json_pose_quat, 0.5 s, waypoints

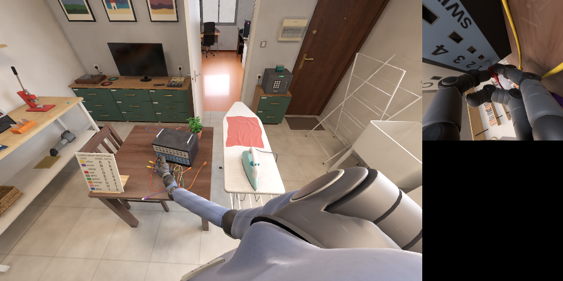R 983 -96 816, 100 2 -5, -5 63 -78, 0, tips 0 -14 169, 15 9 175, -15 -26 119. Base. Camera 126 -49 1732, 61 -39 -69, -54 -84 0
{"arm": {"position": [0.983, -0.096, 0.816], "rotation": [0.626, -0.317, 0.650, -0.292], "gripper": 0.000, "thumb": [0.000, -0.014, 0.169], "index": [0.015, 0.009, 0.175], "middle": [-0.015, -0.026, 0.119]}, "base": [0.000, 0.000, 0.000]}

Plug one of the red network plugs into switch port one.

{"arm": {"position": [0.984, -0.096, 0.817], "rotation": [0.626, -0.317, 0.649, -0.293], "thumb": [0.000, -0.006, 0.165], "index": [0.015, -0.008, 0.167], "middle": [-0.015, -0.025, 0.118]}, "base": [0.000, 0.000, 0.001]}
